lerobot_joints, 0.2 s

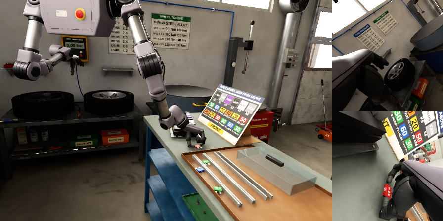R joints -40 27 65 -42 -43 105, 31 -612 1, -32 -29 -90, 49 -86 10, 20, tips 15 22 107, 23 71 109, 5 43 74, -11 40 66, -27 38 59. L joints -25 5 135 0 -45 -2, 408 288 310, 47 8 -88, -88 10 -46, 96, tips 15 12 123, 26 -105 124, 5 -106 125, -16 -106 122, -40 -102 103. Torso joints 714. Base. Camera -1004 -588 508, 94 14 -29, 17 -98 5
{"right_j1.pos": -40.0, "right_j2.pos": 26.5, "right_j3.pos": 65.3, "right_j4.pos": -42.4, "right_j5.pos": -43.1, "right_j6.pos": 105.2, "right_grip.pos": 21, "right_thumb_x.pos": 14.9, "right_thumb_y.pos": 21.9, "right_thumb_z.pos": 107.2, "right_index_x.pos": 23.1, "right_index_y.pos": 71.4, "right_index_z.pos": 109.1, "right_middle_x.pos": 5.0, "right_middle_y.pos": 43.2, "right_middle_z.pos": 73.9, "right_ring_x.pos": -11.3, "right_ring_y.pos": 40.2, "right_ring_z.pos": 65.6, "right_little_x.pos": -27.1, "right_little_y.pos": 38.0, "right_little_z.pos": 59.3, "left_j1.pos": -25.0, "left_j2.pos": 4.9, "left_j3.pos": 135.1, "left_j4.pos": -0.3, "left_j5.pos": -45.0, "left_j6.pos": -2.3, "left_grip.pos": 100, "left_thumb_x.pos": 15.0, "left_thumb_y.pos": 12.0, "left_thumb_z.pos": 123.1, "left_index_x.pos": 25.9, "left_index_y.pos": -105.4, "left_index_z.pos": 124.4, "left_middle_x.pos": 5.0, "left_middle_y.pos": -106.2, "left_middle_z.pos": 125.3, "left_ring_x.pos": -16.1, "left_ring_y.pos": -106.3, "left_ring_z.pos": 121.7, "left_little_x.pos": -39.7, "left_little_y.pos": -102.0, "left_little_z.pos": 103.2, "t1.pos": 713.8, "forward.pos": 0.0, "left.pos": 0.0, "turn_left.pos": 0.0}

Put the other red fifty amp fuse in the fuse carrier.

{"right_j1.pos": -39.5, "right_j2.pos": 26.3, "right_j3.pos": 64.3, "right_j4.pos": -43.0, "right_j5.pos": -42.5, "right_j6.pos": 105.8, "right_grip.pos": 23, "right_thumb_x.pos": 15.6, "right_thumb_y.pos": 21.4, "right_thumb_z.pos": 108.7, "right_index_x.pos": 23.3, "right_index_y.pos": 71.8, "right_index_z.pos": 109.3, "right_middle_x.pos": 5.0, "right_middle_y.pos": 43.0, "right_middle_z.pos": 74.0, "right_ring_x.pos": -11.3, "right_ring_y.pos": 40.4, "right_ring_z.pos": 65.9, "right_little_x.pos": -27.0, "right_little_y.pos": 38.4, "right_little_z.pos": 59.5, "left_j1.pos": -25.0, "left_j2.pos": 5.1, "left_j3.pos": 135.1, "left_j4.pos": -0.3, "left_j5.pos": -45.0, "left_j6.pos": -2.1, "left_grip.pos": 100, "left_thumb_x.pos": 15.0, "left_thumb_y.pos": 11.9, "left_thumb_z.pos": 123.1, "left_index_x.pos": 25.9, "left_index_y.pos": -105.4, "left_index_z.pos": 124.4, "left_middle_x.pos": 5.0, "left_middle_y.pos": -106.2, "left_middle_z.pos": 125.3, "left_ring_x.pos": -16.1, "left_ring_y.pos": -106.3, "left_ring_z.pos": 121.7, "left_little_x.pos": -39.7, "left_little_y.pos": -102.0, "left_little_z.pos": 103.2, "t1.pos": 713.5, "forward.pos": 0.1, "left.pos": 0.0, "turn_left.pos": 0.0}
